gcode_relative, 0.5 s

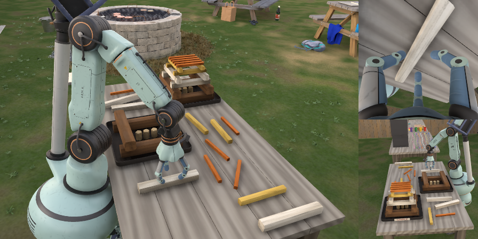R 180 -201 58, 0 0 -100, -25 -97 0, 60, tips 0 -38 147, 33 19 146, -33 19 147. Base. Camera -246 -858 763, 49 70 -52, 82 -57 2

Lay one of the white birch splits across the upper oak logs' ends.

G91 G1 X-0.1 Y-0.3 Z-34.6 A0.0 B0.0 C0.0 S36.8
M100 (thumb) 0.0 9.2 0.0
M100 (index) -8.3 -5.1 0.0
M100 (middle) 9.2 -5.4 0.6
